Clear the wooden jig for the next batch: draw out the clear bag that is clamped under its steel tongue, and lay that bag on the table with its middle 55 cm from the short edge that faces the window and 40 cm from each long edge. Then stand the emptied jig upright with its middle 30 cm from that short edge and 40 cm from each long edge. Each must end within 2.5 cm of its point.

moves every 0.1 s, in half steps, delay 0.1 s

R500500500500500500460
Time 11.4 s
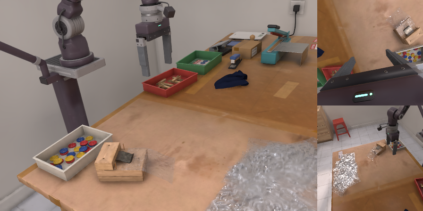C528 R489578459500600500441500420110e450470485

R498506492498498502460
R496516482492494502460
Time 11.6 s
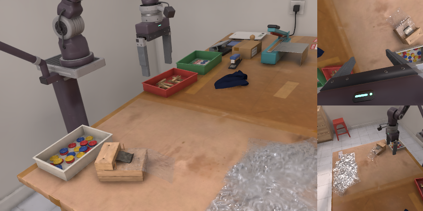C528 R489578458500600500441499419110e451470485

R494530466486488506500
R490542450478484508500
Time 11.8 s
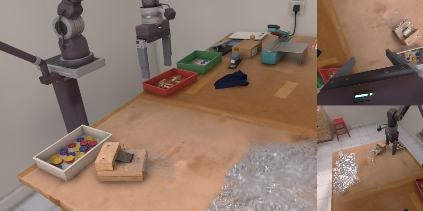C528 R488581456498600496444495417089e453471485

R488550438474480510460
R488554434472478508476
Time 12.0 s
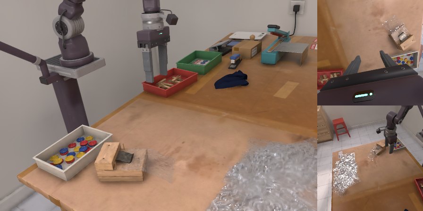C528 R487586450495599487450487415070e457474485

R487556432472478510500
R487558430470478510500
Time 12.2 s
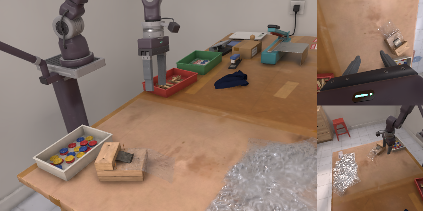C528 R486592443493597478457477413070e463478486

R487556432470478510500
R489556432470476510500
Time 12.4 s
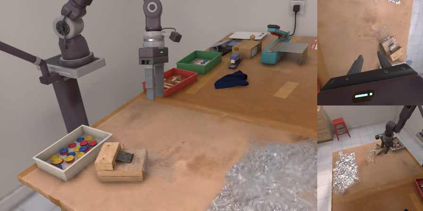C528 R484598436491595469464468412046e470484489

R490556434470476510500
R490556436470476510500
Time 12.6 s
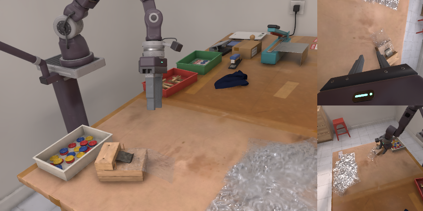C528 R483603430491591459473458413046e479493493

R492554442470478508500
R496554446472478508500
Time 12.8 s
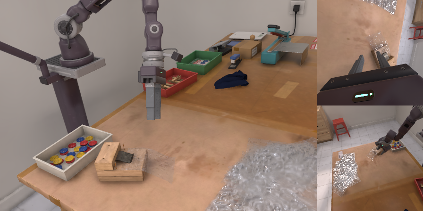C528 R482609424491586451481450416046e487505499

R498546458476482506500
R500534470482486506500
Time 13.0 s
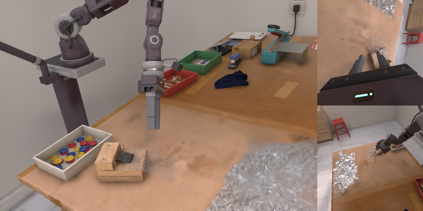C528 R482613420492583445486444418046e490511502

R500520484488492504500
R502508492
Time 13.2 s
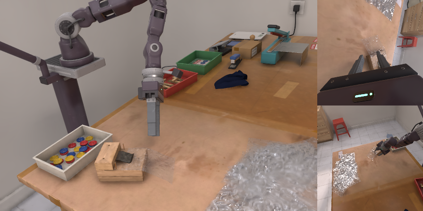C528 R482616418493579440491439421046e494524507

R500502498
hold
